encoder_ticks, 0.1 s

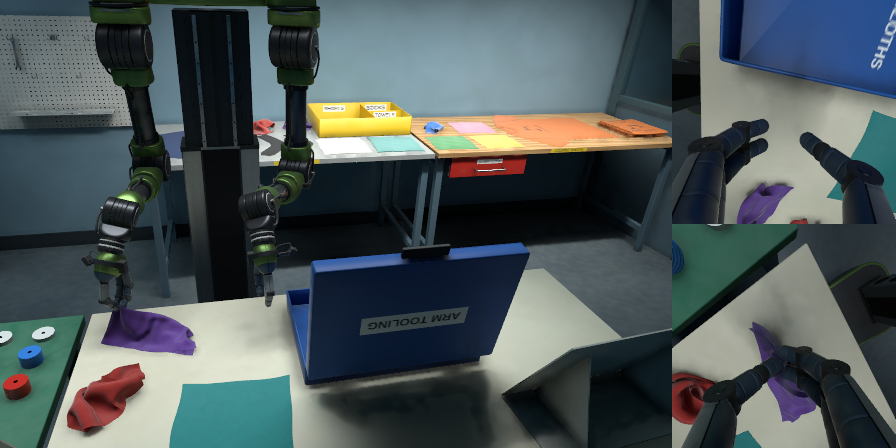R joints 7 -20 117 -15 -59 -154, 393 -279 95, 1 2 -100, -88 47 0, 0, tips 0 -10 144, 12 2 146, -12 2 145. L joints -25 -8 110 -21 -67 -146, 448 92 116, 0 0 -100, 99 12 0, 33, tips 0 26 145, 12 -25 147, -12 -24 146. Torso joints 743. Base. Camera 1541 12 864, -87 21 -44, 22 98 3
2123,1816,3374,1876,1379,292,0,0,-10,144,12,2,146,-12,2,145,1765,1955,3296,1804,1281,383,33,0,26,145,12,-25,147,-12,-24,146,743,0,0,2048

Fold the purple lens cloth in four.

2153,1818,3368,1896,1386,288,0,0,19,126,12,-21,132,-12,-19,133,1702,1983,3266,1788,1272,412,22,0,21,144,12,-21,146,-12,-21,145,743,0,0,2048
